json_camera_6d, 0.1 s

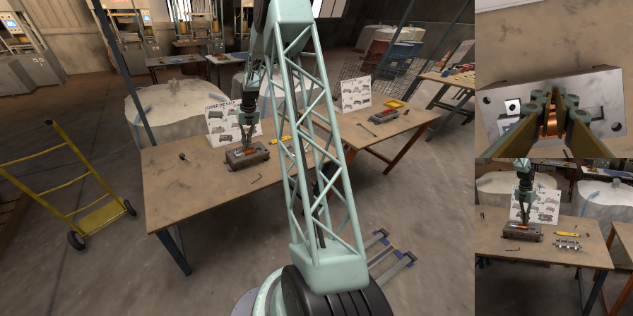R 58 -95 1099, -1 75 67, 99 -9 11, 7. Base. Camera 775, 0 -75 -67
{"arm": {"position": [0.058, -0.095, 1.099], "rotation": [-0.142, -0.660, 0.738, 0.990, -0.088, 0.111], "gripper": 0.007}, "base": [0.000, 0.000, 0.000]}

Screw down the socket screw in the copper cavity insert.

{"arm": {"position": [0.060, -0.095, 1.099], "rotation": [0.085, -0.664, 0.743, 0.996, 0.056, -0.063], "gripper": 0.022}, "base": [0.000, 0.000, 0.000]}
